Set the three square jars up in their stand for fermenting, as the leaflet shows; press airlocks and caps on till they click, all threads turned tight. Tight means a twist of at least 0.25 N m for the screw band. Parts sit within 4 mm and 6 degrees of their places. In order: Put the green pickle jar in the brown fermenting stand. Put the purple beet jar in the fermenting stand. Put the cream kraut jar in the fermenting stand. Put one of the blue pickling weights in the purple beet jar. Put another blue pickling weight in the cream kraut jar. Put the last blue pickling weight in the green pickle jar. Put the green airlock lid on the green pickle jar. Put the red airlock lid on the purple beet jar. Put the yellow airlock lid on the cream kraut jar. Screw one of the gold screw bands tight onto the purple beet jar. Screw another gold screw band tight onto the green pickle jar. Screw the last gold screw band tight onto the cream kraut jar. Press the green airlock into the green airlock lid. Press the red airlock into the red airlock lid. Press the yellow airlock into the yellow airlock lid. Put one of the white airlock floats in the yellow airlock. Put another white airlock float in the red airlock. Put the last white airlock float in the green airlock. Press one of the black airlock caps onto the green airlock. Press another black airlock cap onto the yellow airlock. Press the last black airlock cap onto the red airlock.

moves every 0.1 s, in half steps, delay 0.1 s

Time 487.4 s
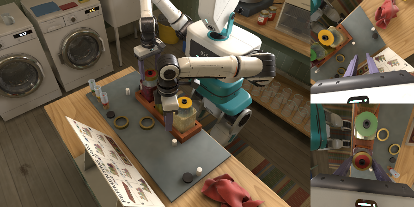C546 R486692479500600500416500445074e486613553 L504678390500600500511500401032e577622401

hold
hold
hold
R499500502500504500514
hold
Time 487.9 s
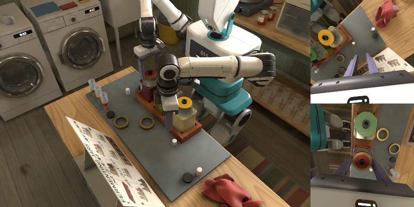C546 R486692479500600500416500446084e486613553 L504678390500600500511500401032e577622401

hold
hold
R498484499500496500500
R498456499500486500500
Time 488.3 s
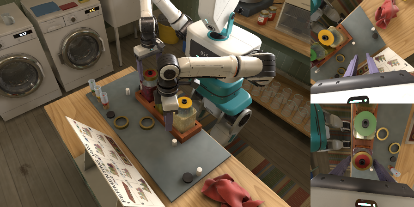C546 R486692479500600500415500447088e486613554 L504678390500600500511500401032e577622401

R495436492500464500500
R485432482502436501500
R471454468502414501500
R454492451500404500500e469528450
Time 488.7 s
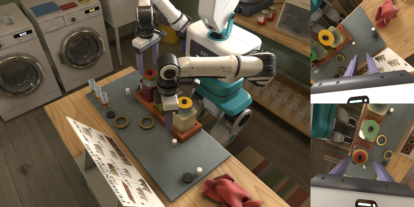C546 R484679476500600500440500420088e485613552 L504678390500600500511500401032e577622401

R440530437500404500503
R432558430499408502500
R431574426499410502500
R429580425499412502500
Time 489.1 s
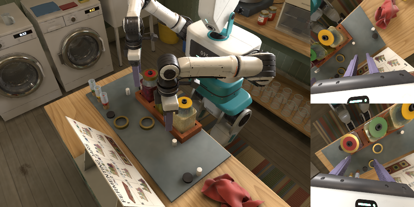C546 R471686463500600500507500400091e477622539 L504678390500600500511500401032e577622401

R429582425499412502500
R431584426497410501500
R437592434497410501500
R446600444497410501500
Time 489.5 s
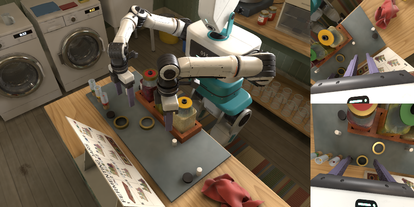C546 R454706445501600501574500433091e471642518 L504678390500600500511500401032e577622401

R460598458499420502500
R477584475499438504500
R491556488497460503500
R497524497
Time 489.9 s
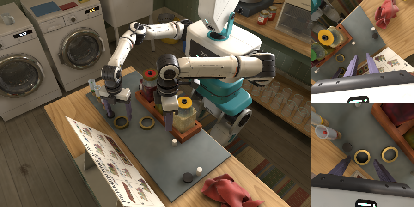C546 R449724439500600501597500475091e470654511 L504678390500600500511500401032e577622401

hold
R500500500500500500500
hold
hold
R502518501e500500500
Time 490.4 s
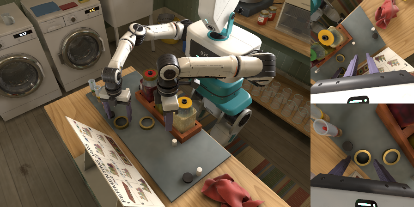C546 R448725439500600500597500477091e470654511 L504678390500600500511500401032e577622401

R502536501
R503542499
R500538500500500500460
R500522500500500500460
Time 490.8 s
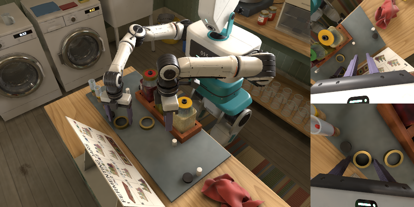C546 R449731439500600500597500477091e470656511 L504678390500600500511500401032e577623401

R500506500500500500460
R500500500
R500500500499500502460
R500500500500500500490
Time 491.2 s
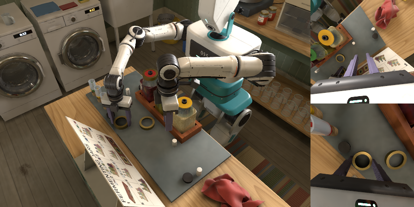C546 R449734439500600500597500477074e470657511 L504678390500600500511500401032e577622401

R500496500500498500490
R500476500500488500490
R500450500500474500500
R504426501500446500500
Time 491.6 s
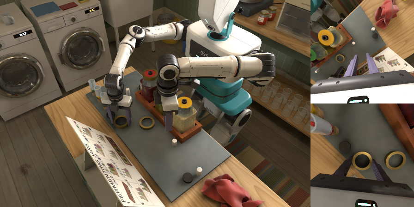C546 R449731439500600500598500481074e470656511 L504678390500600500511500401032e577623401

R510416502500418500500
R518414504500404500500
R527420508502400501500
R538426512502400501500
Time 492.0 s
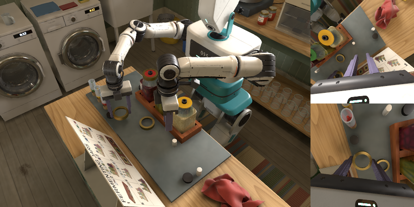C546 R451714440500600499594501535074e471649513 L504678390500600500511500401032e577623401

R548432513503398499500
R558440517503398499500e505468521
R568448518501400498500e503470520
R576452519501400498500e501476520
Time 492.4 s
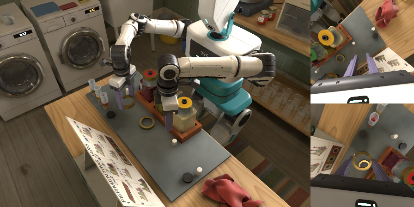C546 R461699443499600500542500591074e472642516 L504678390500600500511500401032e577622401

R582456521503398499500
R585460523502398501500
R585460523501400498500
R584460522501400498500
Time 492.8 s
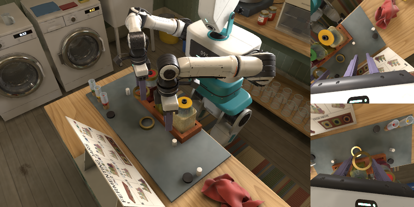C546 R479689447499600500465500594074e472638520 L504678390500600500511500401032e577622401

R580464521503398499500e516472502
R576474519503398499500e519472501
R570484517501402498500e508492495
R550500514501416498500e499508491
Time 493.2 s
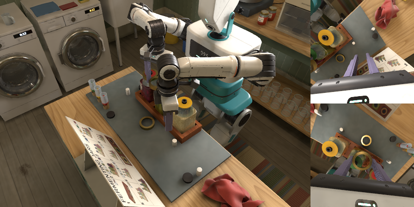C546 R497681452499600500410499543074e475633521 L504678390500600500511500401032e577623401

R529514508500434500500
R514514503500462500500
hold
hold
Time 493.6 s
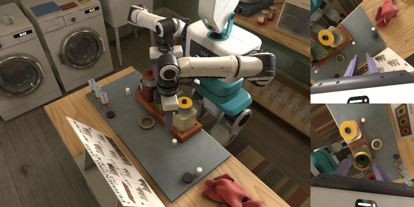C546 R504682454500600500400500494074e474635520 L504678390500600500511500401032e577623401

hold
R500520500
R499540502
R499538502
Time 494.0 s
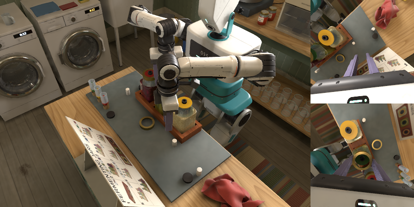C546 R505684454500600500400500494074e473636520 L504678390500600500511500401032e577622401

R500528500
R500514500
R500504500
hold
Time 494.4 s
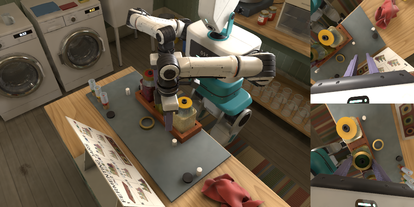C546 R504690454500600500400500494074e472639520 L504678390500600500511500401032e577622401

hold
R500504500500532500504
R500506500500566500500
R500506500500588500500e509476510
R500506500500602500500
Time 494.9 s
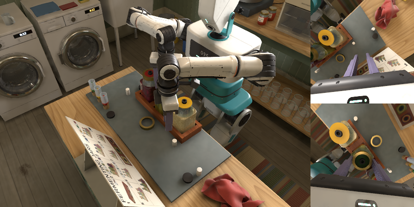C546 R504690454500600500403500526074e472638520 L504678390500600500511500401032e577622401

R500506500500610500500
R500506500501610498500e514472509
R501506498500610500500
R501506498500610500500
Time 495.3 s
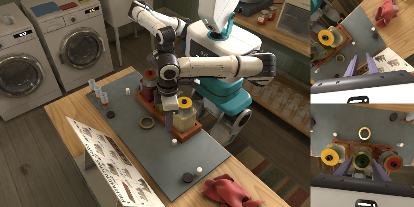C546 R505690454500600500453500588074e475631522 L504678390500600500511500401032e577622401

R501506498498610499500e517472511
R500506500500610500500
R500506500500610500500
R500506500498610499500e524468509
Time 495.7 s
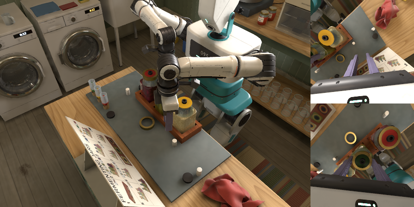C546 R505690454500600500533500594074e479625524 L504678390500600500511500401032e577623401

R501506498500610500500
R501506498500610500500
R500506500500610500500e531468507
R500506500500608500500
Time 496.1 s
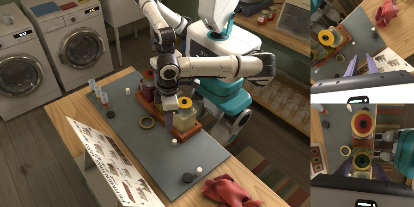C546 R505691454500600500592500539074e484619526 L504678390500600500511500401032e577622401

R500506500500608500500 L500500500
R500506500500610500500e540468502
R500506500500610500500
R500506500500610500500
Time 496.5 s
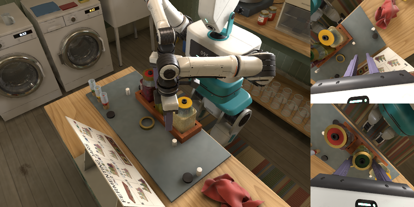C546 R504691454500600500591500459074e492612527 L504678390500600500511500401032e577622401

R500506500500610500500e530484498
R500506500500610500500e513494498
R500506500500610500500e503498499
R500506500500610500500e498500499
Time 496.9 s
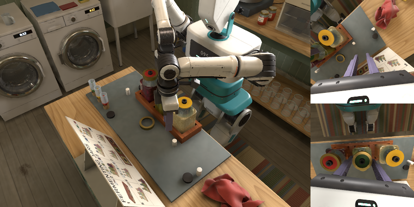C546 R504691454500600500531500405074e498608527 L504678390500600500511500401032e577622401

R500506500500610500500e503500499
R500506500500608500500e503500499
R500506500500596500500e498502499
R500506500500578500512
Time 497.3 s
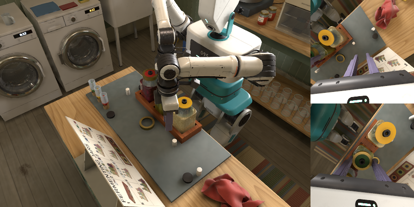C546 R504691454500600500452500412074e499608527 L504678390500600500511500401032e577622401

R500506500500546500500
R500504500500516500500
hold
R500500500500496500500
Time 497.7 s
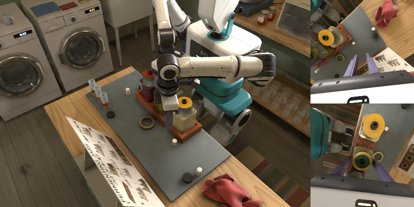C546 R504692454500600500430500429086e500607527 L504678390500600500511500401032e577622401

R500500500500470500500
R500500500500440500500
R498500499500418500500
R500500500500406500500
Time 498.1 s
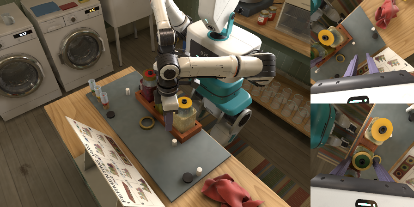C546 R504692454500600500455500411086e497609527 L504678390500600500511500401032e577622401

R501500498500402500500
R500500500500400500500
R500500500500400500500
R500500500500400500500
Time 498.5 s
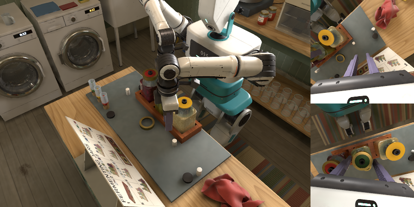C546 R504692454500600500529500404086e488615527 L504678390500600500511500401032e577622401

R501502498500400500500e474526495
R500502500500400500500
R500500500500400500500
R500500500500400500500
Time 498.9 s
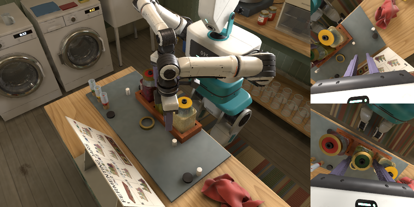C546 R504692454500600500592500460086e480623525 L504678390500600500511500401032e577622401

R500500500500400500500
R500500500500402500500e483524494
R500500500500412500500
R502500501500428500493
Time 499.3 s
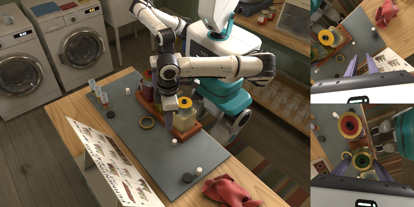C546 R504692454500600500597500524086e477628524 L504678390500600500511500401032e577622401

R502502501500458500500
hold
hold
R500500500500500500493
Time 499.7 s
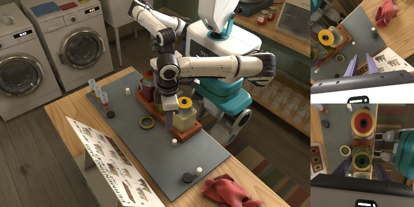C546 R505692454500600500587500549079e475631523 L504678390500600500511500401032e577622401

hold
R500500500500500500493
hold
R500500500500506500500
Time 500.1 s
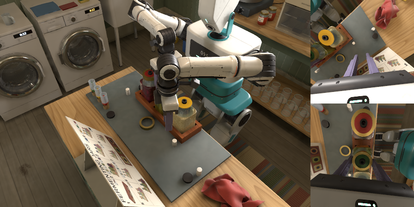C546 R505692454500600500587500549074e475631523 L504678390500600500511500401032e577622401

R500500500500530500500
R500500500500560500500
R500500500500582500500e517474506
R500500500500594500500
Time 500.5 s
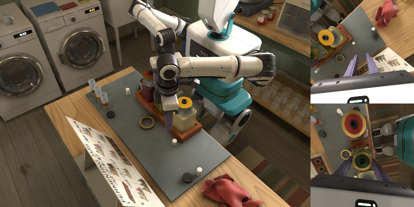C546 R505692454500600500598500519074e476629523 L504678390500600500511500401032e577622401

R500500500500600500500
R500500500500600500500e523470508
R500500500500600500500
R500500500500600500500
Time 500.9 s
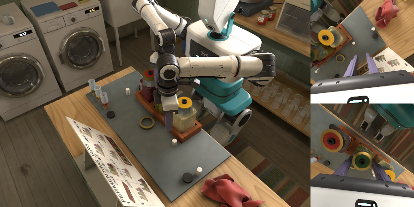C546 R504692454499600500579501438074e482621525 L504678390500600500511500401032e577622401

R500500500498600499500
R500500500498602499500e531470507
R500500500498602499500
R500500500498600499500
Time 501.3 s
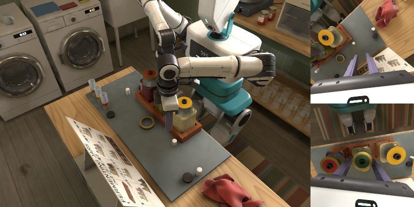C546 R504692454500600500523501403074e487616526 L504678390500600500511500401032e577622401

R500500500498600499500
R501500498500598500500e542470502
R501500498499588502500
R500500500499574502504
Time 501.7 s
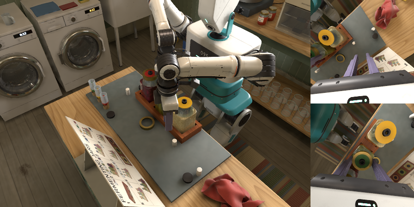C546 R505692454500600500451500413074e495610527 L504678390500600500511500401032e577622401

R498500499500544500504
hold
hold
hold
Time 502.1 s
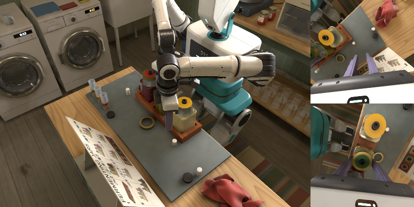C546 R505692454500600500431500427074e499608527 L504678390500600500511500401032e577622401

hold
hold
R500500500500506500514
hold
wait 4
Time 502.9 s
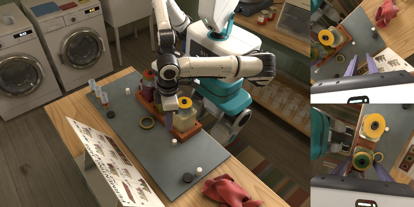C546 R505692454500600500430500428088e499608527 L504678390500600500511500401032e577622401

R497482501500496500500 L493512512500500500540
R495448502500486500500 L483534534500500500540
R470436512500466500500 L472556558500500500540
R432450528500440500500 L465570572500500500540
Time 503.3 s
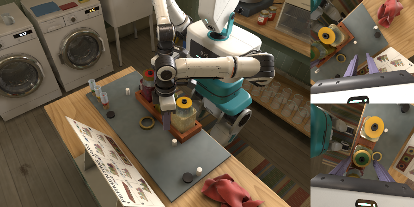C546 R502683455500600500440500420088e498608530 L500685397500600500511500401044e575623402

R400478540500426500500 L458578578500500500540
R382506548500428500500 L458578578500500500533
R378520549500432500471 L460578579
R378526549502432501500 L462578580e451516529
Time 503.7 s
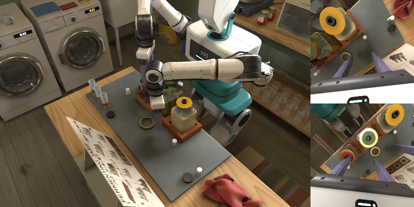C546 R481682464500600500484500401088e486614538 L492700412501600499511499401084e568626404

R377528551501434503500e452546538 L462578580e448518532
R377528551499434502500e459544536 L461576577e445526533
R378528549499434502500 L463570572e447530534
R378528549499434502500 L468562563e454528532
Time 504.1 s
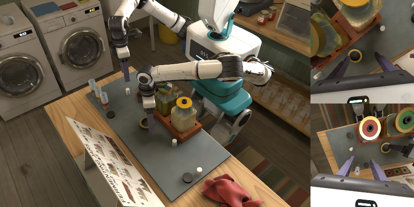C546 R454688475501600500534499406059e474624546 L484717430501600499511499401099e556631412

R378528549501434503500 L480544544
R378528549501434503500 L491520520
R380530548499432502500
R380534548499430502500
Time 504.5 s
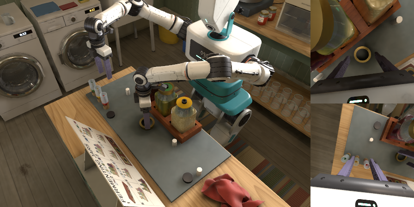C546 R427694486501600500575499434059e467635549 L480725437500600500511500401099e549635417

R398542539499436502500
R429548525501446503500
R459538513501464504500
R482518502499484504500
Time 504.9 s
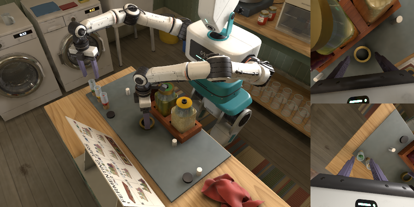C546 R408704494501600500596499473059e462645544 L480725437500600500511500401099e549635417

hold
hold
hold
hold
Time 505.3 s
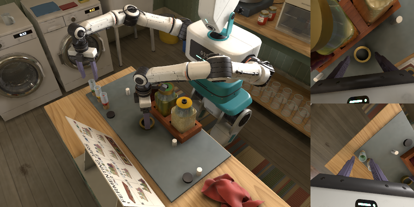C546 R407705494500600500597500476059e462646544 L480725437500600500511500401099e549635417

hold
hold
R501500498
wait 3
L501518498
L501534498
L500540500
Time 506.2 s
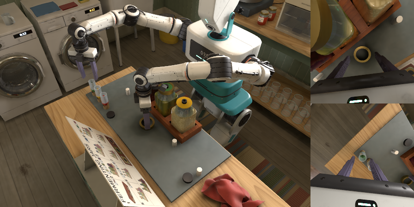C546 R407705494500600500597500476059e462646544 L480726437500600500511500401099e549636416

L500536500500500500460
L502522501500500500460
L500506500500500500460
L500500500500500500460
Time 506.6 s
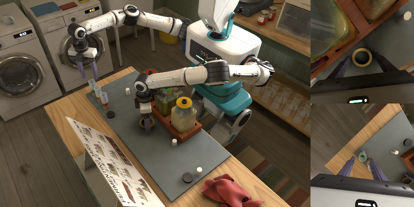C546 R407705494500600500597500476059e462646544 L480733437500600500511500401086e547639416

L500500500500500500490
L500500500500500500490
L500494500500500500490
L500472500500490500500
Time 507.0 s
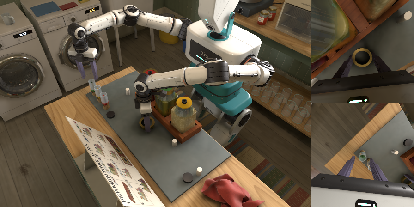C546 R407705494500600500597500476059e462646544 L480733437501600500511500401074e547639416

L500444500500476500500
L500414500500452500500
L500394500500430500500
L500382500500418500500
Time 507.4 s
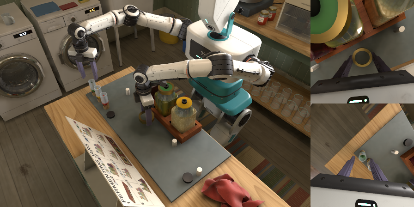C546 R407705494500600500597500476059e462646544 L480719437500600500538500408074e550633417

L504380501500412500500
L514388497501408498500e525456524
L527402495501406498500e533460514
L548422490498406499500e548460496
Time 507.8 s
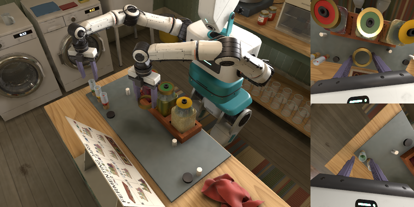C546 R407705494500600500597500476059e462646544 L482693437500600500588500452074e556622423

L567442486498406499500e565456485
L587464483501404498500e579460469
L601482481501404498500e589472454
L610494479501406498500e600482449
